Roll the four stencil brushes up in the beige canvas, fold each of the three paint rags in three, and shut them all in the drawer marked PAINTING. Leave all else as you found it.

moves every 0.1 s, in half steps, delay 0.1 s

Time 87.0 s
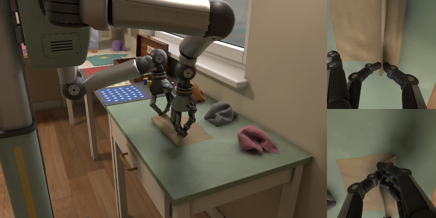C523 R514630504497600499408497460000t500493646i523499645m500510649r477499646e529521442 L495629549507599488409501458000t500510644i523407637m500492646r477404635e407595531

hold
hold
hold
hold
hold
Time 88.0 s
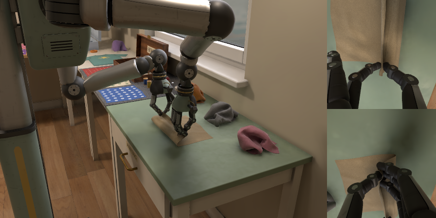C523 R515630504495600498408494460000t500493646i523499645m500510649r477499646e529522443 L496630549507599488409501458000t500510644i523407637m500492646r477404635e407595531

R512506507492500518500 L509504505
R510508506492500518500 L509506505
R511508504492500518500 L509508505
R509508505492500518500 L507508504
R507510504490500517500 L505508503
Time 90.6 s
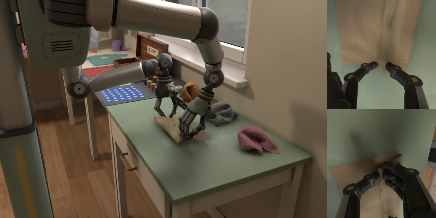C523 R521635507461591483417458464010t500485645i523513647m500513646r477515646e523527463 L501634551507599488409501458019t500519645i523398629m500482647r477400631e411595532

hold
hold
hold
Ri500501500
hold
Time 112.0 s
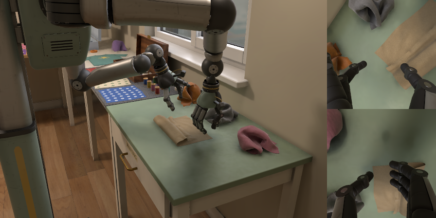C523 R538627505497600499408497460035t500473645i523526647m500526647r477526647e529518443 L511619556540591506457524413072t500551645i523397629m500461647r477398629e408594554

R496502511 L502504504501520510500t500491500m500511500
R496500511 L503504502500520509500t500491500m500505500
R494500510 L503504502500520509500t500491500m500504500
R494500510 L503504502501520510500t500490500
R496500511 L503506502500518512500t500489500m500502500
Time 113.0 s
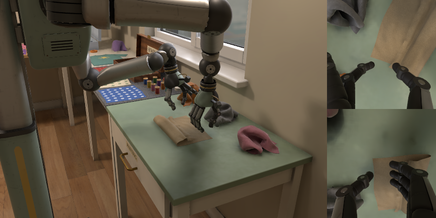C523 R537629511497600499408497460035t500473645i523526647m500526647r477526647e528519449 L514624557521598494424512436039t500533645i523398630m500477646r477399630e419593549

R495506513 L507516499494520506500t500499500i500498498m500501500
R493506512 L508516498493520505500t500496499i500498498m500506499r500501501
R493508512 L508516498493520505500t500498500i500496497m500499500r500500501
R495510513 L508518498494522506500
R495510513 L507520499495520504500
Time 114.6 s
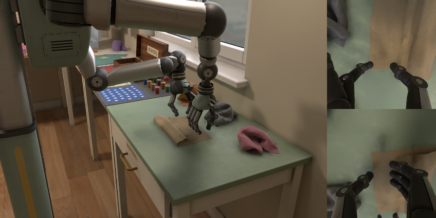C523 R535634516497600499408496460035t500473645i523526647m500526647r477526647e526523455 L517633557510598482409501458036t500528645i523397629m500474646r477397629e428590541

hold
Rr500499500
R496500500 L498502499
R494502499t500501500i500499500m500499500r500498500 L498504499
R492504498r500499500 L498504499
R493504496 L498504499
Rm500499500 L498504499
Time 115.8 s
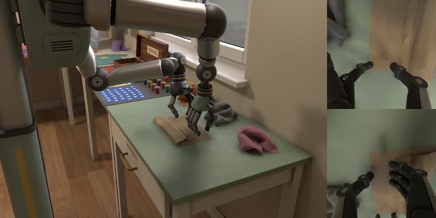C523 R534635516497600499408496460032t500474645i523525647m500524647r477524647e526524455 L518635556510598482409501458036t500528645i523397629m500474646r477397629e429590542

R496508500 L498508499e506498494
R496506500 L498506499e505498496
R496504500 L498506499e505498498
Le507496499
R498500499
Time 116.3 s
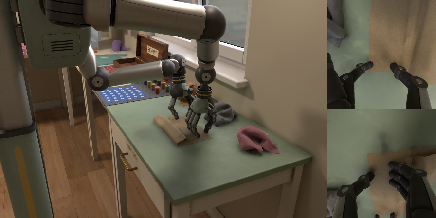C523 R533637516497600499408496460031t500475645i523524646m500524647r477524647e526526455 L518636556510598482409501458036t500528645i523397629m500474646r477397629e430589541

hold
hold
Rt500501500m500499500r500499500 L497502498t500499500
R497498498t500503500i500496500m500496500r500496500 L495502497t500496500m500503500
R495498497i500499500m500498500r500499500 L493502496501500498500t500498500i500501501r500501501
Rt500501500r500499500 Lt500496499i500504503m500507498r500506505
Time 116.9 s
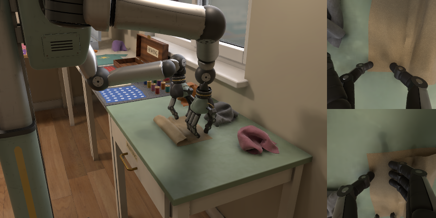C523 R533637515497600499408496460030t500476645i523523646m500523647r477523647e526526455 L517637556509598482409501458035t500527645i523397629m500474646r477397629e430589541

R496500500t500503500i500497500m500497500r500497500 L495502497t500494499i500506505m500509498
R494500499i500499500m500499500r500499500 L494502499t500496499i500506505m500506499r500506505
Rt500505498i500497499m500497499r500497499 L494502499t500495499i500506505m500505499r500506505
R495498497t500502500i500498500m500498500r500498500 L494502499i500506505m500502500r500506505
Rt500504500i500496500m500495500r500495500 L494502499t500495499i500507505m500504499r500507505
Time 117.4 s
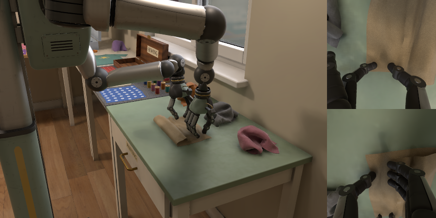C523 R532637515497600499408497460023t500479645i523521646m500520646r477520646e526526454 L516637556510598482409501458021t500522644i523404635m500483645r477404635e428590541

R497498498t500503501 L494500499t500497500m500502500
R497498498t500504500i500496500m500495500r500496500 L494500499t500496500i500502502m500503500r500503502
R495500497t500504500i500496500m500495500r500495500 L494500499t500498500i500503502m500501500r500503502
Rt500504500i500496500 L495500497t500497500i500502501m500503499r500503502
R494498499t500504500i500496500m500496500r500495500 L495500497i500500499m500501500r500502501
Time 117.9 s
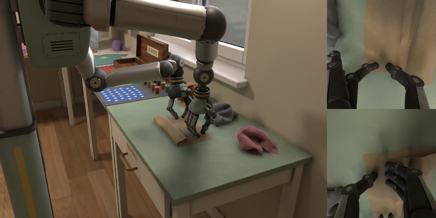C523 R532637515497600499408496460013t500484645i523516646m500514647r477515646e526526454 L515637555510598482409501458013t500518643i523410639m500487644r477411640e427590541

Rt500504500i500496500 L495500497t500497500m500503499
R497498498t500501500i500499500m500499500r500499500 L494500499t500499501m500501501r500501500
R495500497t500504498i500498499m500497499r500498499 L494500499t500498500m500503500r500502501
Rt500502500i500498500m500497500r500497500 L495500497t500498500i500495497m500503500r500503502
R496498500t500504500i500496500m500495500r500496500 Lt500498500i500496497m500504499r500505502
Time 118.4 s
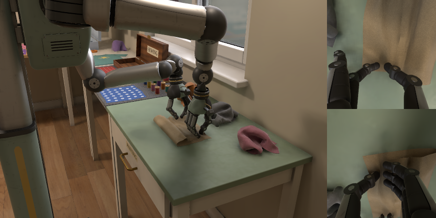C523 R531637514497600499408496460005t500488644i523512646m500510646r477510646e526526453 L514637555510598482409502458007t500514643i523415642m500489644r477414641e426591541

Rr500496501 Lt500498500m500504499r500504502
Rt500503501i500496500m500495500r500496500 Lt500498500i500499499
Rt500504500i500496500m500495500r500495500 Lt500498500i500503502r500504502
Rt500504500i500496500m500494500r500494500 Lt500498500i500505503m500502500
Rt500505500i500496500 Lt500498500r500503501
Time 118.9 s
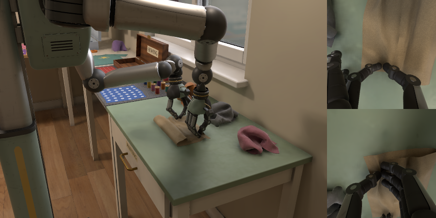C523 R530637514497600499408496460000t500491645i523507646m500506647r477505647e526526453 L514637555510598482409501458000t500511642i523412640m500494643r477419644e426591541

R498500499t500506500i500496501m500497499 Lt500498500i500502501m500502500
R499502497t500502499i500495500 Lt500497500i500501501r500502501
Rt500505497i500499499m500493497r500498499 Li500502501m500502499
Rt500508496i500498498m500490496r500497498 Li500501500m500503499
Rt500509496i500498498r500496498 Lt500497500i500498499
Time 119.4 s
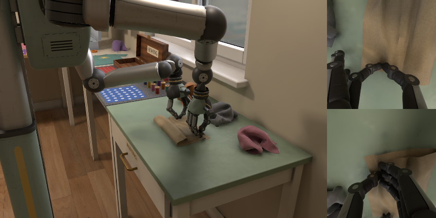C523 R530637514497600499408496460000t500493646i523501646m500506648r477500647e526526453 L514637555510598482409502458000t500510643i523417643m500494644r477421645e426591541

Li500500499
Ri500499500 Li500501500
Lt500497499i500500499m500504499
Li500503501
Lt500497499i500504502
Li500505502m500505498
R498500499 L497500501t500496499
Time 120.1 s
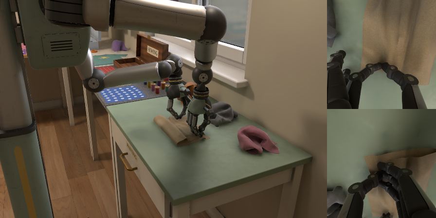C523 R530637514497600499408496460000t500495645i523500645m500507649r477497645e526526453 L514637555510598482409502458000t500509643i523419644m500495644r477421645e426591541

R498498499 L497498501i500502501
R498496499 L498496499
R498494499 L500494500
R498492499
R498492499t500506497i500501500m500490496r500501500 L499494502t500497499i500498499m500504499r500499499
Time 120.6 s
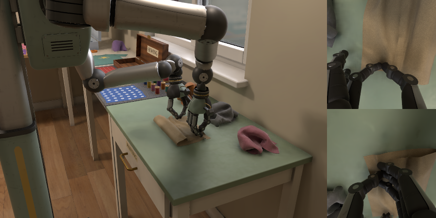C523 R531637514497600499408496460000t500495645i523500645m500507649r477496645e526525453 L514636555510598482409502458000t500509644i523422645m500495644r477422645e426591541

R500494500t500501499i500504501m500495497r500506501 L500494500t500499500i500489494m500501500r500490494
R502496501t500499499m500497497r500508501 L502496501502500501500t500504501i500480488m500495502r500484491
R503496502499500502500t500494500i500508501m500502498r500512502 L503498502t500507501m500491502r500482489
R503498502t500498500i500504500m500499498r500506501 L505498503502500501500t500505501i500487491m500494501r500484489
R503498502499500502500t500496501i500506501m500502499r500506501 L505498503503500502500t500507501i500491493m500493501r500489492
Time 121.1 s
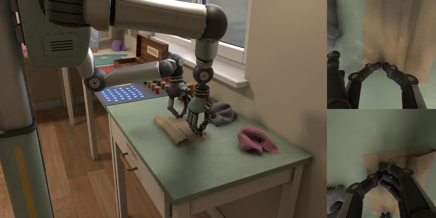C523 R531635514496600499408496460000t500493645i523504646m500508648r477503646e526525453 L515636555509598483409501458003t500511644i523406636m500491646r477408637e426591542

R503498499t500498500i500503500m500501499 L503498502t500502500m500498500
R503498499499500502500t500494500i500506500m500505499r500506500 L503498502501500503500t500505500m500495500
R503498499t500497500i500502500m500502500r500502500 L503498502501502503500t500502500m500498500
R504498500t500495500i500505500m500505500r500505500 L503498502502502501500t500505500m500495500r500498498
R504498500499500502500t500498500i500502500m500502500r500502500 L503498502502500501500t500502500m500498500
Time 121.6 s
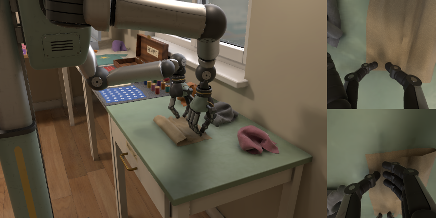C523 R532635515494600498409494460006t500488645i523511646m500511646r477511647e526525454 L516636556507599484409500458016t500517645i523397629m500484647r477399631e429589544

Rt500495500i500505500m500505500r500505500 L503498502502500501500t500505500m500495500
Rt500492500i500507500m500507500r500507500 L502498501502500501500t500507500m500493500
Rt500489500i500510500m500510500r500510500 Lt500509500m500492500
Ri500509500m500509500r500509500
hold
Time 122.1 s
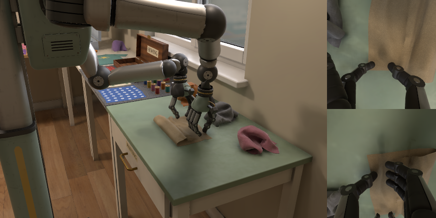C523 R533635515493600497409493460021t500480645i523518646m500518646r477518647e526525455 L517636556506599486409500458030t500524645i523397629m500477647r477399631e430589545

hold
R500500500t500498500 Lm500499500
R500502500 L498502499
R497504501501500498500 L498504499
R496504500 L496504500
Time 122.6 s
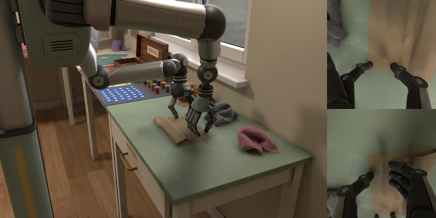C523 R533636515493600497409493460033t500474645i523524646m500524646r477524647e526525455 L517636556506599486409500458038t500529645i523397629m500473647r477399631e430589544

R497504498 L496504500499500502500
R497504498499500497500 L497504501
R498504499 L497506501
L496506500
R498500499
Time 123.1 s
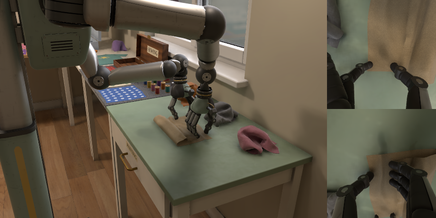C523 R533637515495600497408495460033t500474645i523524646m500524646r477524647e526526455 L517637556506599485409499458038t500529645i523397629m500473646r477399631e430589544

hold
hold
L496504500498500503500
Rt500501500i500499500m500499500r500499500 Lt500499500m500501501r500498498
Rt500503499 L496504500498500503500t500497500m500504500r500499499
R496500500t500505499i500498500m500498500r500497500 L494502499t500495499i500503503m500507499r500501501
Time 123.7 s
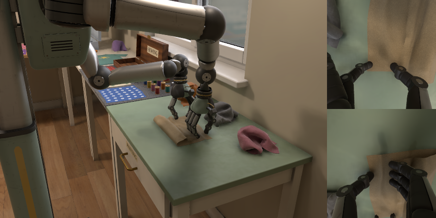C523 R533637515496600498408495460032t500474645i523524646m500524646r477524647e526526455 L517637556505599485409498459038t500528645i523397629m500473646r477399631e431589544

R494500499t500506498i500497499m500497499r500497499 Lt500494498i500507506m500510498r500505504
R494500499499500502500t500504499 L493504496t500495499i500508506m500507499r500506505
R495500497t500505499i500497499r500497499 L493502496499500502500t500495499i500507506m500507499r500507505
R495498497t500502500i500499500m500499500r500499500 L492500498t500495499i500506505m500506499r500506505
R495498497501500503500t500503500i500499500m500499500r500498500 L494500499t500495499i500507504r500506504
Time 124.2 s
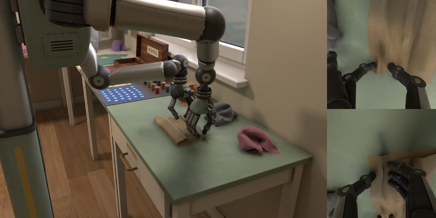C523 R532638514495600497409494460024t500480643i523521646m500521645r477520646e526526455 L516637556504599484409497459022t500522644i523405636m500482645r477406637e430589544

Ri500498500m500498500 L494500499499500502500t500495499m500504499r500506504
R497498498t500503500m500498500r500498500 Lt500497500i500503502m500502500
Ri500498500m500498500r500498500 Li500497498
Ri500498500m500498500r500498500 Lt500505502i500486490m500493503r500491493
Rt500498502i500500501m500500501r500500501 L498498499r500488491
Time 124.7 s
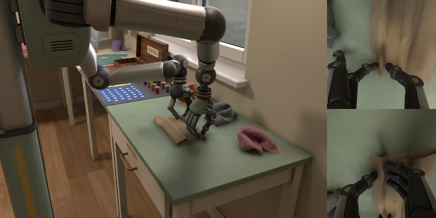C523 R532637514493600497409493460019t500483643i523519645m500519645r477518646e526526454 L516637555503599484409496459013t500517643i523413641m500486644r477411640e430589544

Rt500498501i500502501m500502501 Lt500503502i500486489m500496503r500486488
Rt500502500i500499500m500499500r500499500 L498500499t500499500i500493494m500501500r500493494
R496500500t500503500 Lt500495499i500499499m500504499r500501501
R494500499499500502500t500505498r500497499 L497502498t500494498i500505504m500507498r500505504
Rt500503499r500498500 L494500499t500494498i500506505r500506505
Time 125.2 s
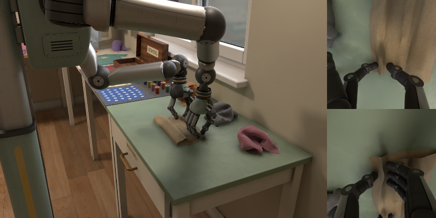C523 R531637514493600497409493460017t500484644i523518646m500518646r477517646e526526454 L516637555503599484409496459015t500519644i523400631m500486645r477401633e430589545

R495500497499500502500t500504499i500498500m500498500r500497500 L494500499i500506505m500505499r500507505
Rr500498500 Lt500496499i500506505m500504499r500507505
R494498499499500502500i500498500m500498500 L497498498t500497500i500507505
Rt500502500i500498500m500498500r500499500 L497498498r500506504
R497498498i500498500m500498500r500498500 L497498498t500498500m500502500
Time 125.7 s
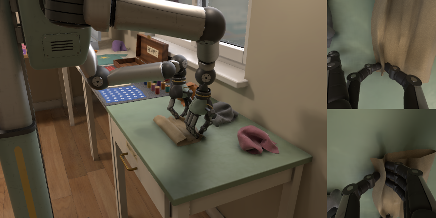C523 R530638514492600496409491460011t500488643i523516646m500516646r477514646e526526455 L515637555503599484409496459003t500513643i523409639m500493643r477410639e429589545

R495498497499500502500t500502500 L497498498t500498500i500502501
Ri500498500m500498500 L495500497t500498500i500502501m500502500
R496498500t500502500r500498500 Lt500498500i500503501m500502500
Ri500498500m500498500 Lt500497500i500504502
Rt500502500 Li500504502m500503500
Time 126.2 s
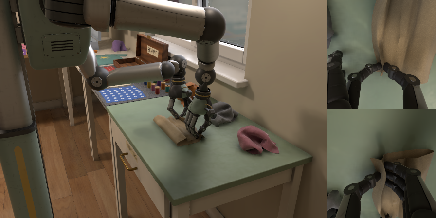C523 R530638513491599496409490460006t500490643i523513646m500514646r477512646e526526455 L514637555503599484409496459000t500511643i523414641m500494644r477412640e428590544

R498500499i500498500m500498500r500498500 Li500505503m500503499
Rt500502500 Li500505502m500504499
Ri500498500m500498500 Lt500496499
Rt500502500r500498500
R498498499i500498500m500498500 Li500502501m500505498
L497500501
R498496499t500502500i500498500m500498500r500498500 L497498501
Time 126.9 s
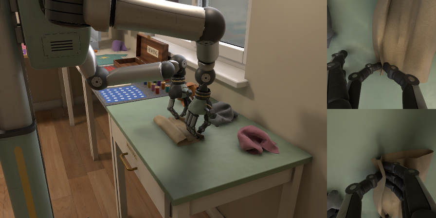C523 R530638513491599496409490460000t500493643i523510646m500511646r477509646e526527455 L514637555503599484409496459000t500511644i523421644m500493644r477412641e428590545

R498494499r500498499
L498496499
R498496499t500503499i500498499m500497499
R498496499r500499500 L498496499
L498496499
